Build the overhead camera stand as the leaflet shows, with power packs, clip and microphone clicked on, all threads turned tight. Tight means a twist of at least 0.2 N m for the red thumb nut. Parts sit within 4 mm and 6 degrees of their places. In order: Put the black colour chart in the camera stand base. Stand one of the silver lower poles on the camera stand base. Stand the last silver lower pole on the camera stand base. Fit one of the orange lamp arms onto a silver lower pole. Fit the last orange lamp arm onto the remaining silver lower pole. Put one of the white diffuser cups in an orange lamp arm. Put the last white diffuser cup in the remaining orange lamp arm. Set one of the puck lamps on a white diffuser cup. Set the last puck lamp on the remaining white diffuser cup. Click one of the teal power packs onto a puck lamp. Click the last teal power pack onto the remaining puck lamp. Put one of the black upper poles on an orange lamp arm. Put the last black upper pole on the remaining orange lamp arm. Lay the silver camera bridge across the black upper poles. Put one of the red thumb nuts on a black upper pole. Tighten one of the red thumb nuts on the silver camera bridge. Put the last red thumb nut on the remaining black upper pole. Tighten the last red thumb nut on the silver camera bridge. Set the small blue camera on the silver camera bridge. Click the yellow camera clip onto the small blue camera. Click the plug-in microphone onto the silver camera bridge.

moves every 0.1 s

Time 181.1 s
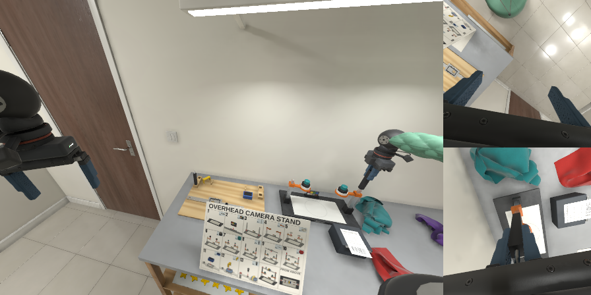C530 R686629392501600500478500402017e689545268 L407568313500600500404500471110e309539237

R499500498
R500500498
R500500498
R499501499
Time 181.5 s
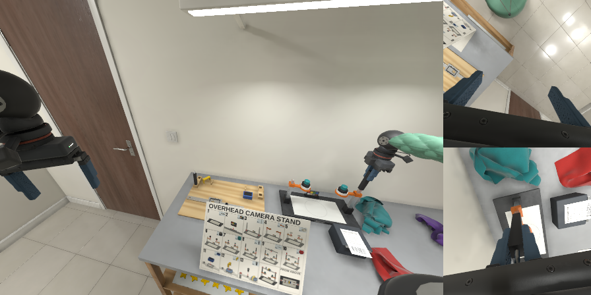C530 R686630392501600500478500402017e689545268 L407568313500600500404500471110e309539237

R499502499
R499503499
R499503498
R499503498
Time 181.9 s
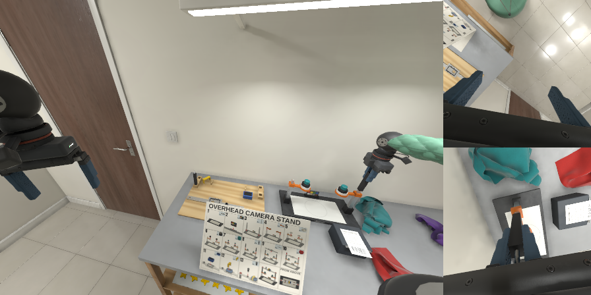C530 R686632392501600500478500402017e689545269 L407568313500600500404500471110e309539237

R499503498
R499503499
R499503499
R499503499
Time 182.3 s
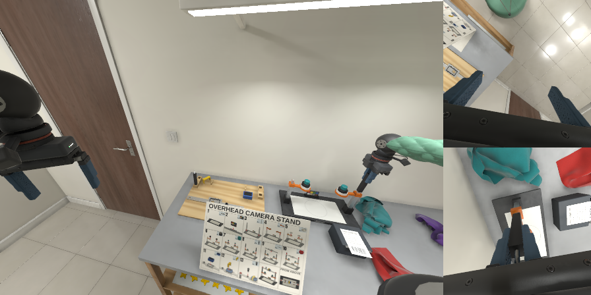C530 R686634392501600500478500402017e689546269 L407568313500600500404500471110e309539237

R499504499
R499504499
R499502498
R499501498
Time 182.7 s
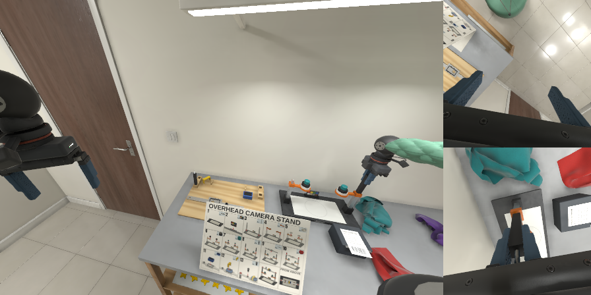C530 R686636392501600500478500402017e689546270 L407568313500600500404500471110e309539237

hold
hold
hold
R499500499500500500515
hold
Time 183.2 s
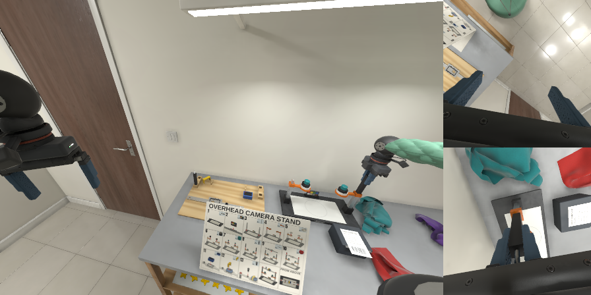C530 R686636392501600500478500402017e689546270 L407568313500600500404500471110e309539237

hold
hold
hold
hold
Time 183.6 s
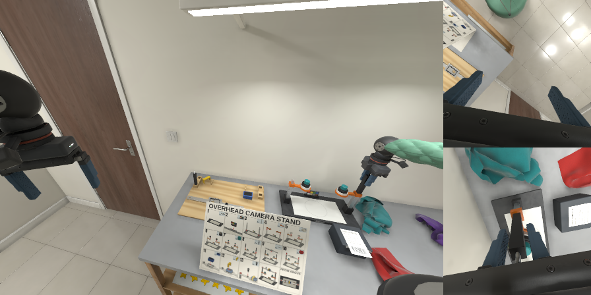C530 R686637392501600500478500402032e689546270 L407568313500600500404500471110e309539237

R499493498
R499487498
R499477499
R499466499
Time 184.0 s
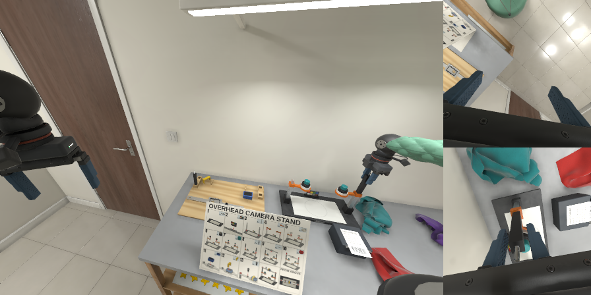C530 R686632392501600500478500402032e689545269 L407568313500600500404500471110e309539237

R499460498
R499463498
R492472500
R481483504e499508511
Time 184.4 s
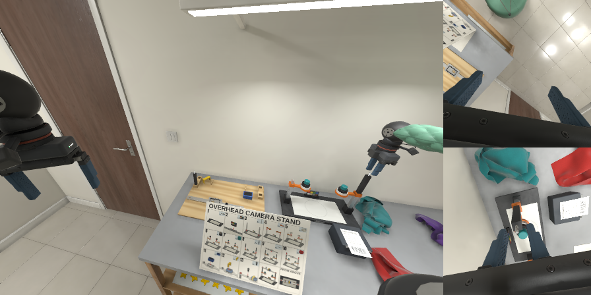C530 R685618392501600500478500402032e690543267 L407568313500600500404500471110e309539237

R466491507500500500510e499513515
R454498510
R446502512
R442506512
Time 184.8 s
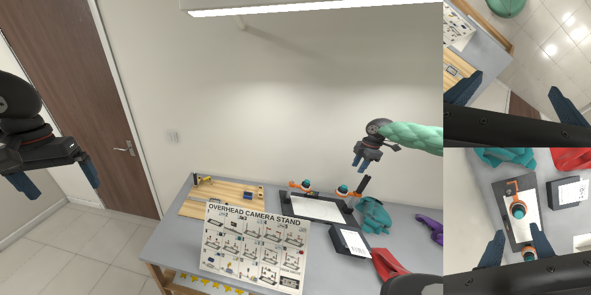C530 R670617396501600500478500402042e689548273 L407568313500600500404500471110e309539237

R444506511
R444508510
R444509511
R445509511
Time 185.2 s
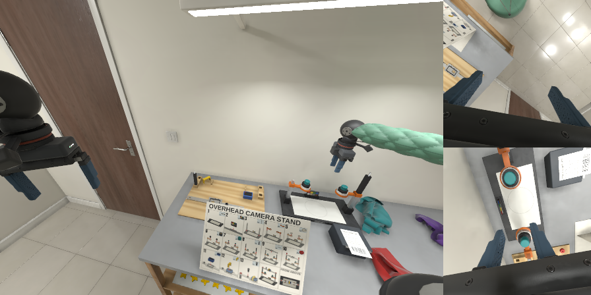C530 R644621402501600500478500402042e687553283 L407568313500600500404500471110e309539237

R444510512
R444509512
R444509512
R445509511
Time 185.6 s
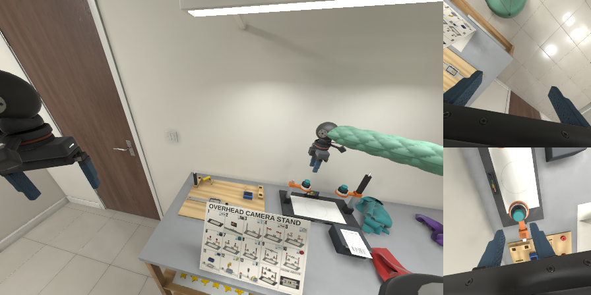C530 R621626408501600500478500402042e682562297 L407568313500600500404500471110e309539237

R444510511
R444509511
R445509511e476524541
R443509511e473524542
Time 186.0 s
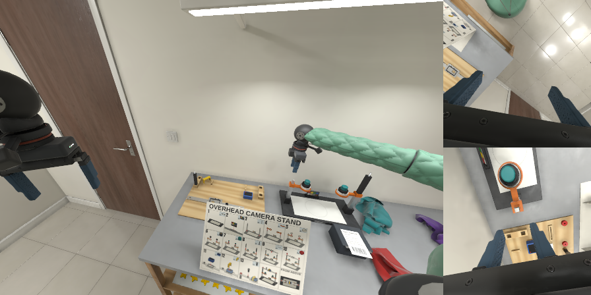C530 R598631413501600500478500402042e675571312 L408568313500600500404500471110e310539237

R444509512e470523543
R445509512e468523542
R443510512e465524542
R445509511e464521540
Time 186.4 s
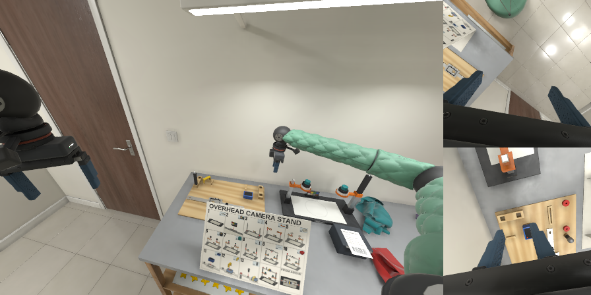C530 R574635418501600500478500402042e663580328 L408568312500600500404500471110e310538237

R444509511
R444509511
R444509511
R445509512500500501500
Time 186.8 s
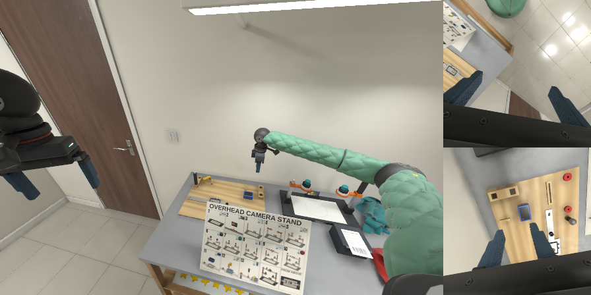C530 R551640423501600500478500402042e648587342 L408568312500600500404500471110e310538237

R444509512
R444510511
R444510511e450514531
R445509511e449511529
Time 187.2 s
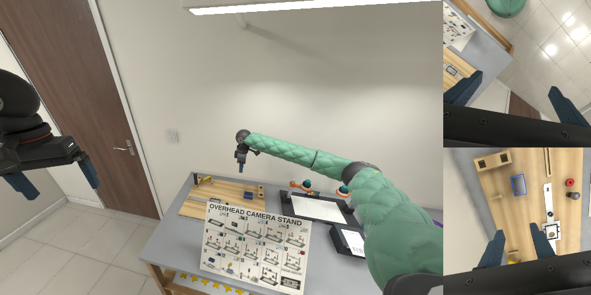C530 R528645429500600499478499402042e630594354 L408568312500600500404500471110e311538236

R445509512
R445510512
R445510512
R446509512
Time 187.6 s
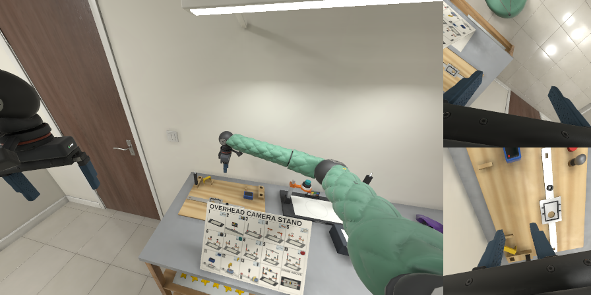C530 R505650434500600499478499402042e610598364 L408568312500600500404500471110e311538236

R445509512
R446509511e441506517
R445510511e439504515
R447511512e437504513
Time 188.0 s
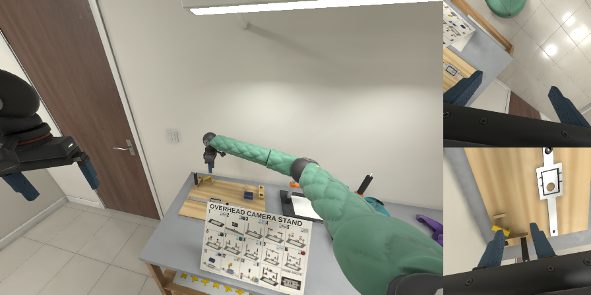C530 R482654439500600499478499402042e588601370 L408568312500600500404500471110e311538236

R449511512
R455511510
R463511508
R472510506
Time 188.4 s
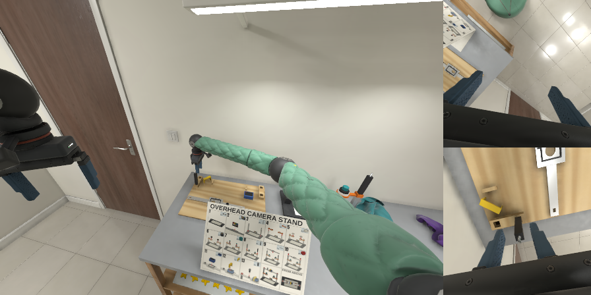C530 R464659444501600499478499402042e568602373 L409568312500600500404500471110e312538236

R481509504
R490506502
R496504501
hold
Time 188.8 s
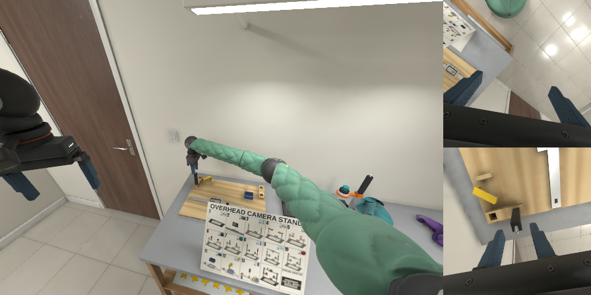C530 R456663446500600499478500402042e561603373 L409568311500600500404500471110e312538236

hold
hold
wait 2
R503499499
R504499499
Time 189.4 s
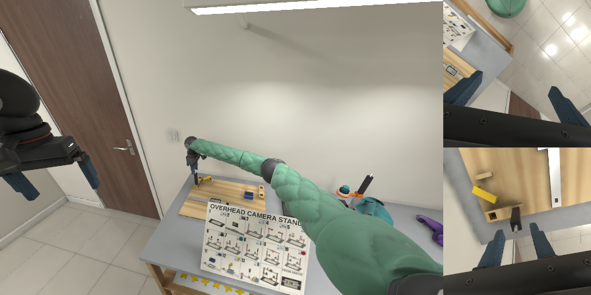C530 R456663446500600500478500402042e561603373 L409568312500600500404500471110e312538236

hold
hold
hold
R501503499
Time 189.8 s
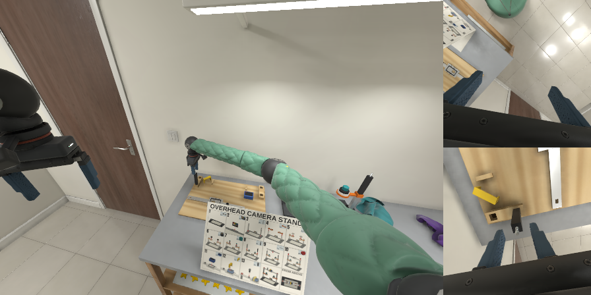C530 R456664446500600500478500402042e561603373 L409568312500600500404500471110e312538236

R501510499
R502518499
R502523500
R502524500e486508496
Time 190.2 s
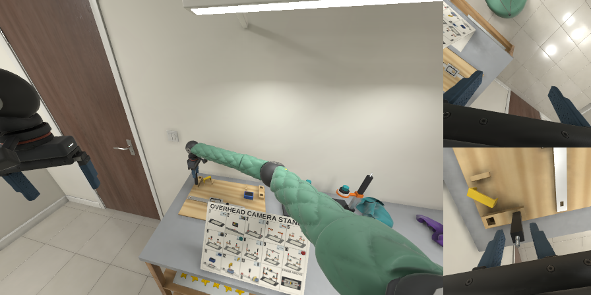C530 R456672446500600499478500402042e560607372 L409568312500600500404500471110e312538236

R501519499501500501500
R501512499
R501507498
R501503498
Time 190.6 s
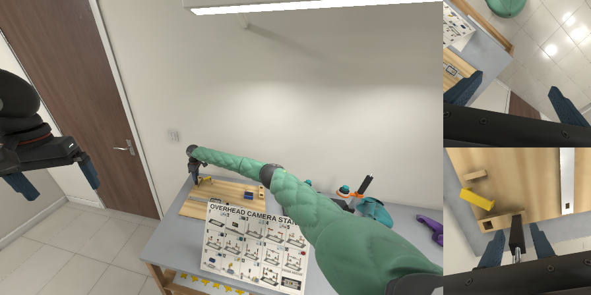C530 R456678446500600500478500402042e559609371 L409568312500600500404500471110e312538236

R501502499
hold
hold
hold
R501498499500500500460
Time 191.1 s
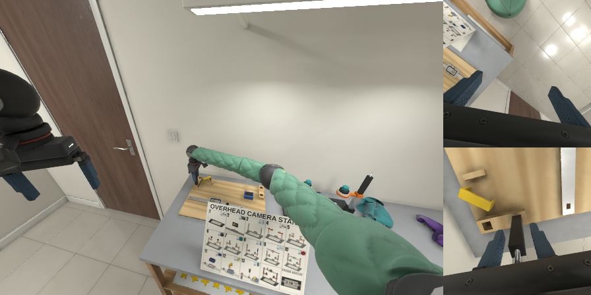C530 R456679446500600500478500402042e559609371 L409568312500600500404500471110e312538236

R502498499500500500460
R501498499500500500460
R501498499500500500477
hold
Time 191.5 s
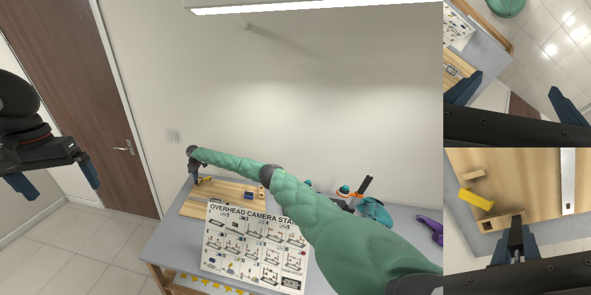C530 R456679446500600500478500402017e559609371 L409568312500600500404500471110e312538236

R502498499
hold
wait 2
R501492499
R501484499
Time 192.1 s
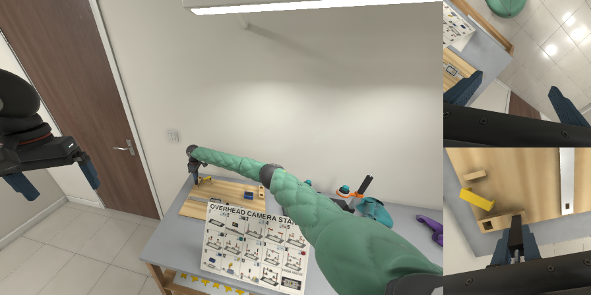C530 R456677446500600500478500402017e559609371 L409568312500600500404500471110e312538236

R504477498
R510475497
R523474494
R536474491
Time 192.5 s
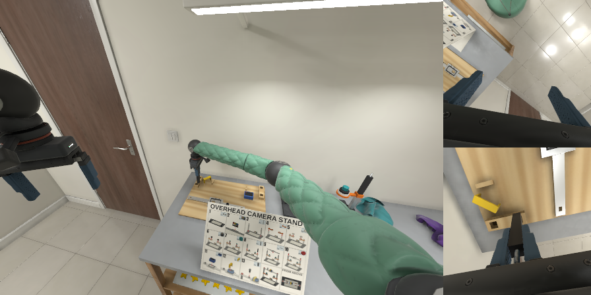C530 R463667444500600501478501402017e566606372 L409568311500600500404500471110e312538236

R546477489e539493499
R551479488e543492497
R555479487
R555480486
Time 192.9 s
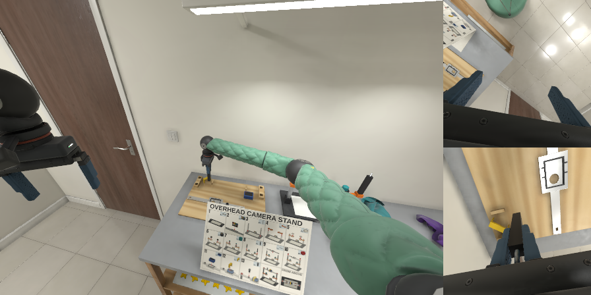C530 R483658439500600501478501402017e587603370 L409568312500600500404500471110e311538236

R556482486
R555483486
R555484486
R555484486e543490485
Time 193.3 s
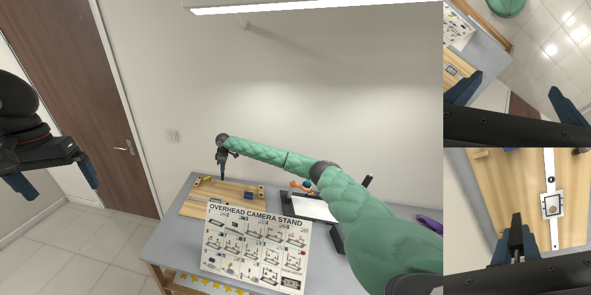C530 R505652434500600501478501402017e609600364 L408568312500600500404500471110e311538236

R556483486e542488484
R556482487e541488482
R556483487e540489480
R556483486e540487478
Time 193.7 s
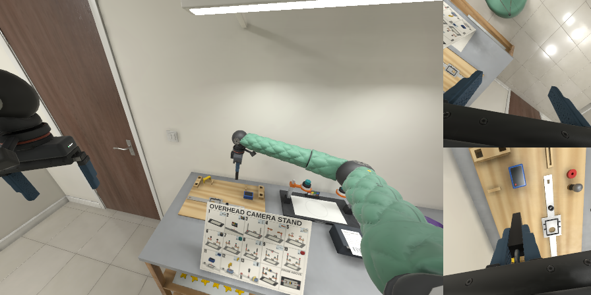C530 R528645429500600501478500402017e629594355 L408568312500600500404500471110e311538236

R555483485
R555482486
R553484486
R553483486
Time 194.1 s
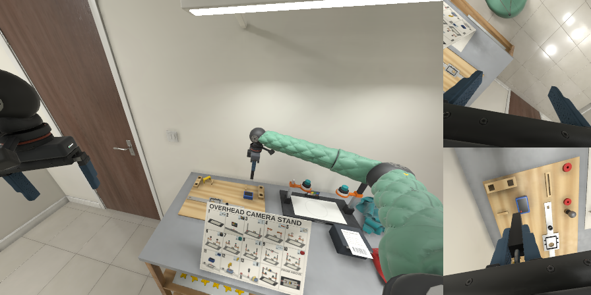C530 R551639423500600500478500402017e647588343 L408568312500600500404500471110e310538236

R555482486
R553482486500501501500
R554483486
R553484486
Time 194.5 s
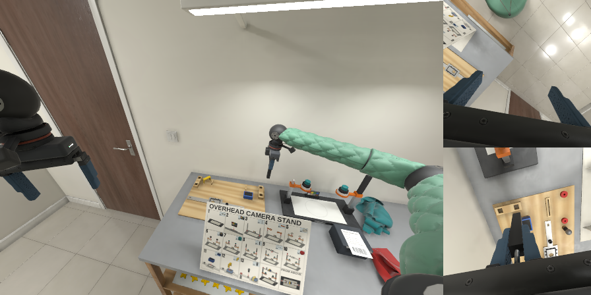C530 R574632418499600500477500403017e662580329 L408568312500600500404500471110e310538237

R554483486
R552485486
R548487487
R544489488
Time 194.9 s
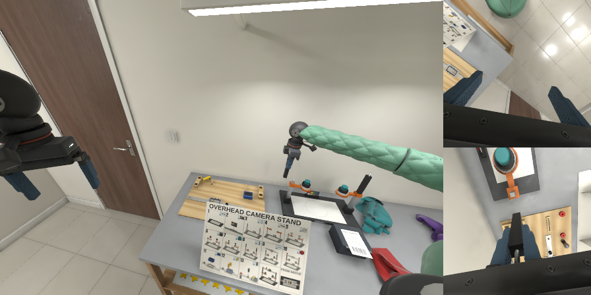C530 R595627413499600500477500403017e673572314 L408568312500600500404500471110e310538237

R535492490
R527497492
R516502494
R506504497
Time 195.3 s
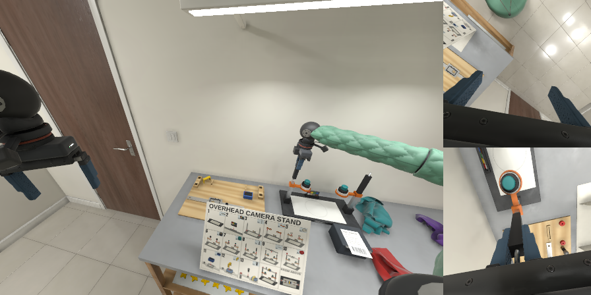C530 R605627410499600500477500403017e678567306 L407568313500600500404500471110e310539237

hold
hold
R499498498
hold
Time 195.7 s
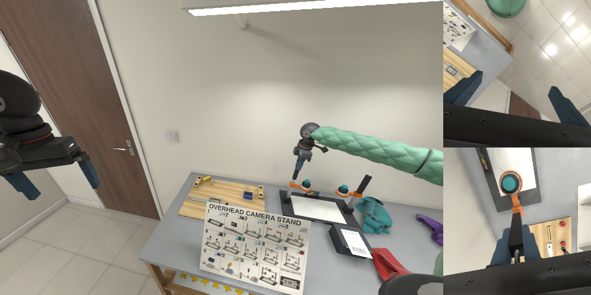C530 R605627410499600500477500403017e678567306 L408568313500600500404500471110e310538237

hold
hold
R498498498
R497498498
hold
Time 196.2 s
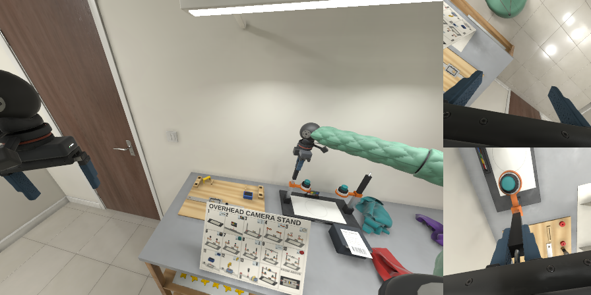C530 R605627410499600500477500403017e678567306 L408568313500600500404500471110e310538237

hold
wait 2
R499499499
R500500499
R500500499
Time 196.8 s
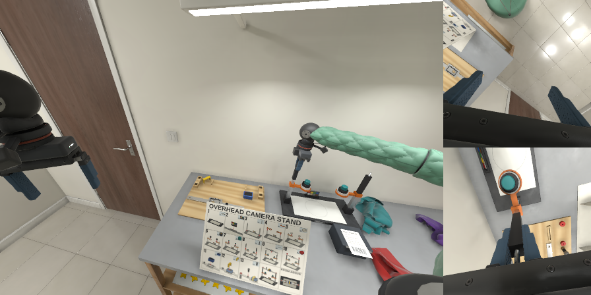C530 R605628410499600500477500403017e678568306 L408568313500600500404500471110e310538237

R500500498
R499500498
R499500498
R499500499
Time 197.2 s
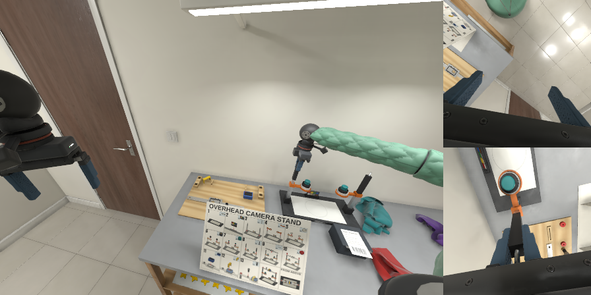C530 R605629410499600500477500403017e678568306 L408568313500600500404500471110e310538237

R499501499
R499501499
R500501498
R500502498
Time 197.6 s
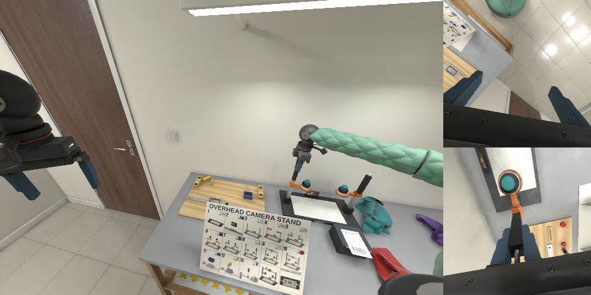C530 R605630410499600500477500403017e678568306 L408568313500600500404500471110e310538237

R499503498
R499504499
R499504499
R499504498
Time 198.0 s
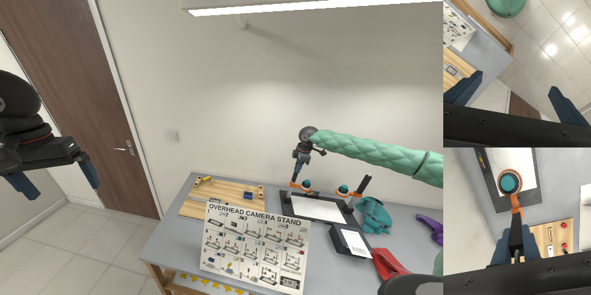C530 R605632410499600500477500403017e678568306 L408568313500600500404500471110e310538237

R499503498
R500503498
R500503499
R499503499
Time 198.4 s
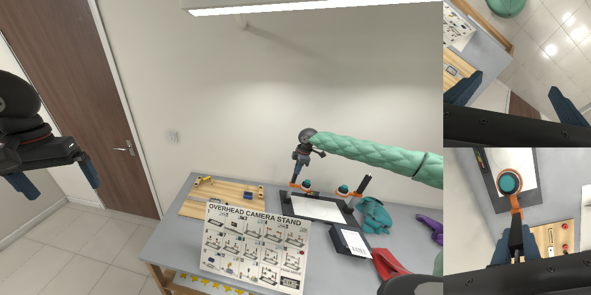C530 R605635410499600500477500403017e678569306 L408568313500600500404500471110e310538237

R499503499
R499502499
R499500498
R499499498
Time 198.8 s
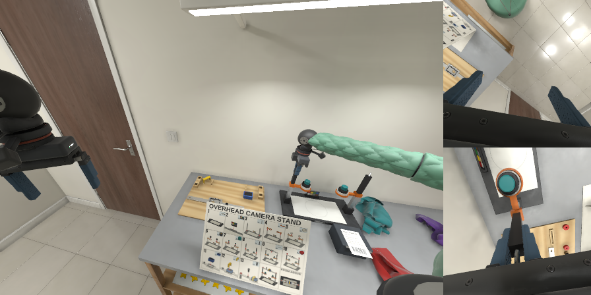C530 R605636410499600500477500403017e678569306 L408568313500600500404500471110e310538237

hold
hold
R500499499500500500515
hold
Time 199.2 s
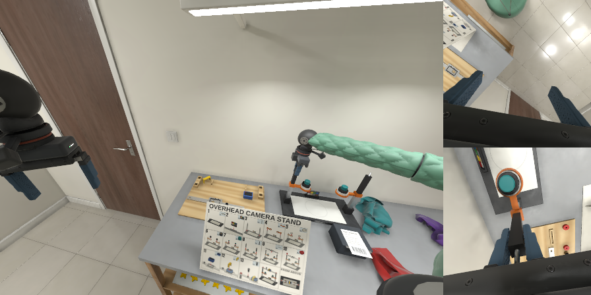C530 R605636410499600500477500403031e678569306 L408568313500600500404500471110e310538237

hold
R499498498
R499496498
R499490498
R499482498
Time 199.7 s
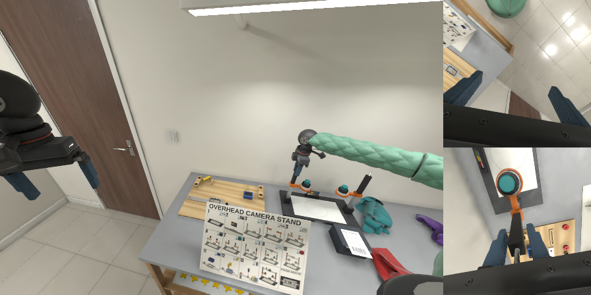C530 R605635410499600500477500403032e678569306 L408568312500600500404500471110e310538237

R499470499
R500463499e497495507
R500465498
R497471498
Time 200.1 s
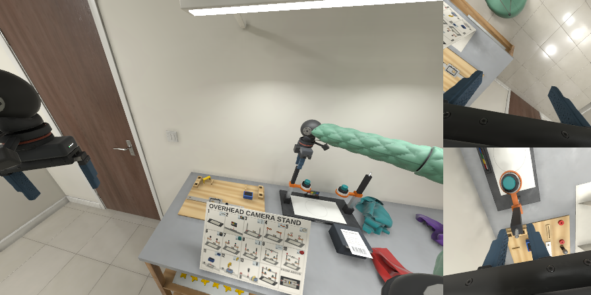C530 R605622410499600500477500403032e678566306 L408568313500600500404500471110e310538237

R490483498
R480493499500500499540
R467505499500500499540
R457515499500500500540
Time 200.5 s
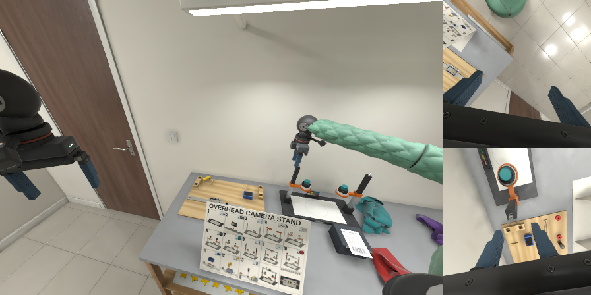C530 R597619410500600500477500403058e676568311 L408568313500600500404500471110e310538237

R452522498500500500539
R451525498
R452525497
R451526497
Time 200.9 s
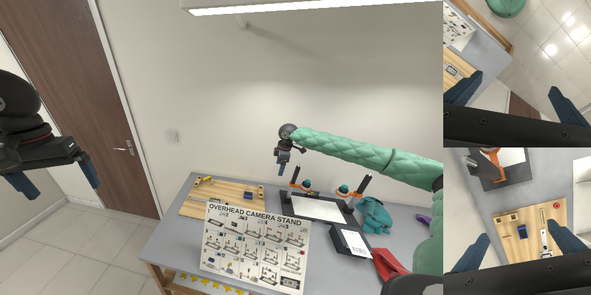C530 R577630410500600500477500403097e668576321 L408568312500600500404500471110e310538237

R452527497e473522531
R452529498e470522532
R451528498
R452528498
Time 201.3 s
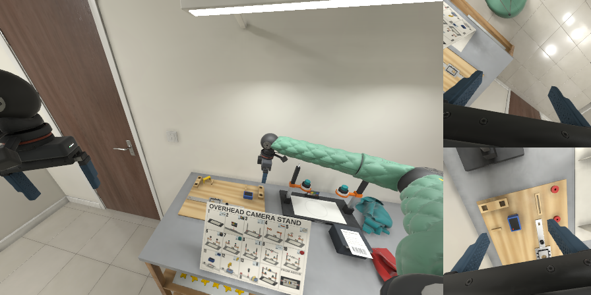C530 R557643410500600500477500403097e658585333 L408568312500600500404500471110e310538237

R452527498
R452527498
R453527498
R454527498
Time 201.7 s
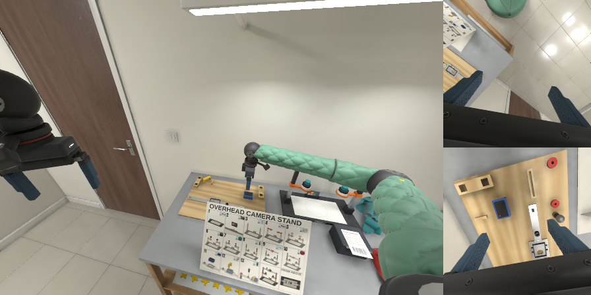C530 R537655409500600500477500403097e645595342 L408568312500600500404500471110e310538237

R452528498500500500500e459523525
R452528498
R453527499
R454529498
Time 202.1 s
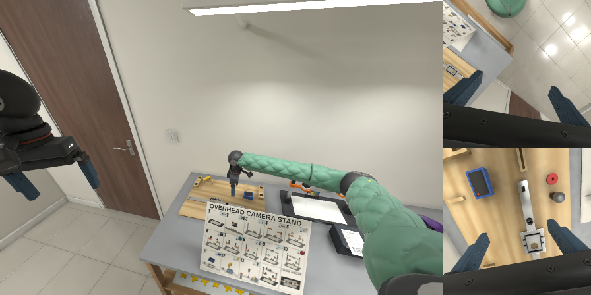C530 R517667409500600500477500403097e630604351 L408568312500600500404500471110e311538236

R454528498
R455529498
R461526498
R467524498e464516510
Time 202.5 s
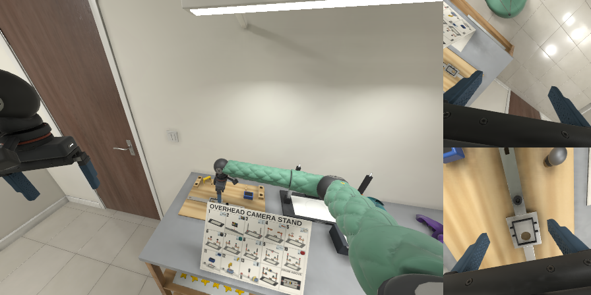C530 R499680408500600499477499403097e614614356 L408568312500600500404500471110e311538236

R475519499e470512508
R483515500501501500500e477510505
R490511499
R496506499
